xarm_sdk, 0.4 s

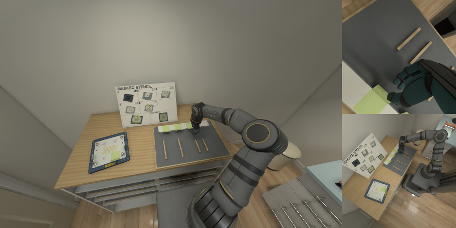R 497 -92 60, 67 0 -74, -74 0 -67, 17, tips 13 25 105, 18 55 105, 3 55 105. Base. Camera 21 144 660, 73 -13 -68, -17 -99 0
arm.set_servo_cartesian([497.2, -92.0, 59.8, -137.9, 0.1, -89.9])
arm.set_gripper_position(181)
arm.move_thumb(12.7, 25.1, 104.6)
arm.move_index(17.9, 55.0, 105.1)
arm.move_middle(3.2, 54.7, 105.3)
base.move(0.0, 0.0, 0.0)

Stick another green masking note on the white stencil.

arm.set_servo_cartesian([518.8, -92.4, 36.7, -137.9, 0.1, -89.9])
arm.set_gripper_position(126)
arm.move_thumb(12.7, 25.8, 104.5)
arm.move_index(17.9, 52.5, 105.1)
arm.move_middle(3.7, 52.4, 105.3)
base.move(0.1, 0.2, 0.0)
